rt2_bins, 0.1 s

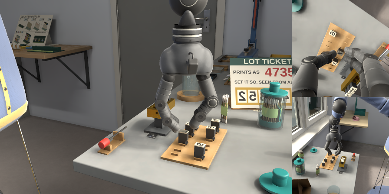R 657 -2 69, -1 1 -100, -99 -12 1, 21, tips 0 -23 177, 15 21 178, -15 21 178. Camera 669 -583 311, -16 94 -31, 99 16 -2

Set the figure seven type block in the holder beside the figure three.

0 128 128 128 128 128 128 219 128 128 128 128 128 128 128 128 128
